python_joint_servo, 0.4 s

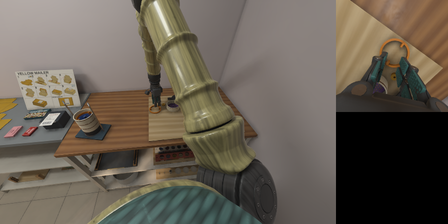R joints 133 11 -23 100 16 -34 73, 707 -508 82, 0 0 -100, 94 -35 0, 34. Torso joints 673. Base. Head -44 43. Camera 110 -57 677, 53 -51 -68, -69 -72 0
arm.servo_j([2.321, 0.196, -0.393, 1.742, 0.285, -0.590, 1.275])
arm.gripper.move(0.034)
torso.move(0.673)
base.move(0.000, 0.000, 0.000)
head.move(-0.767, 0.751)

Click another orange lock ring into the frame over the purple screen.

arm.servo_j([2.296, 0.190, -0.373, 1.732, 0.296, -0.576, 1.286])
